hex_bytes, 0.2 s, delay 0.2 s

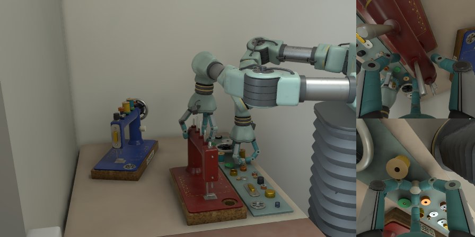R 219 583 1359, 0 100 0, 45 0 -89, 18, tips 0 -18 132, 14 8 132, -15 8 133. L 56 433 1249, -11 99 6, -98 -10 -18, 74, tips 0 45 147, 39 -22 146, -39 -22 146. Base. Camera 600, -1 29 96, 100 3 0

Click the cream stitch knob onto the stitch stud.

7837647318C96416AFFA98008008008008008007FA8028108008008008008008007A6800800800800800800800800800800800800
